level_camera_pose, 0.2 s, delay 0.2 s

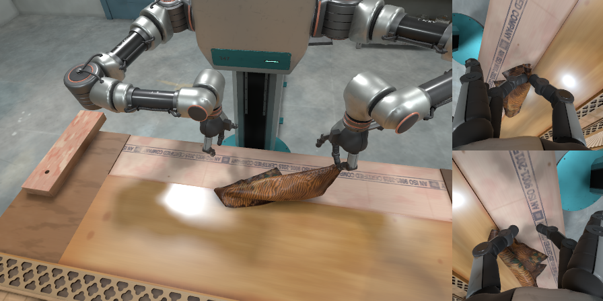R -70 677 596, 0 100 1, 44 0 90, 30, tips 0 -25 145, 23 101 131, 0 22 146, -23 101 131. L 271 618 471, 0 100 0, 22 0 -98, 1, tips 0 11 144, 23 -84 143, 0 -7 146, -23 -77 145. Base. Camera 1456, -4 76 65, 100 6 0
R482669399500600501544500590030t500500500i500500500m500500500r500500500 L568655368500600500522500402001t500500500i500500500m500500500r500500500 B500500500

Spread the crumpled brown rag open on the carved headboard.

R483669399500600500545500589030i500503498m500501500r500503498 L568654368500600500522500402000t500485493i500496497m500522489r500499500
